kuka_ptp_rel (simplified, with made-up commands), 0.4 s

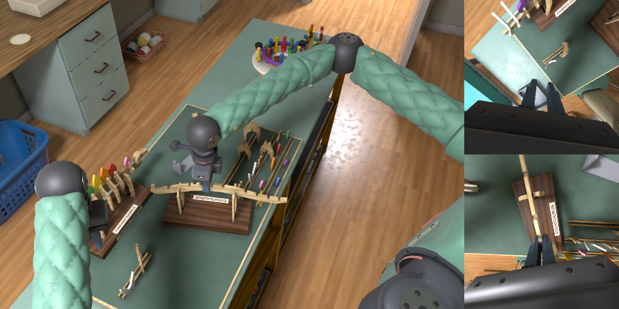R joints 95 8 -93 98 -86 87 50, 659 219 155, 0 0 -100, 63 -77 0, 5. L joints 101 82 -87 111 97 -103 3, 627 565 276, 0 0 -100, -46 -89 0, 20. Torso joints 563. Camera 77 653 1069, 50 -46 -73, -67 -74 0

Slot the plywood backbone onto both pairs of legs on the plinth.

R: PTP_REL {A1 0.20, A2 0.21, A3 0.15, A4 0.41, A5 -0.06, A6 -0.05, A7 0.70}
R: GRIP(20.1)
L: PTP_REL {A1 0.03, A2 0.04, A3 0.02, A4 0.10, A5 0.01, A6 -0.02, A7 0.05}
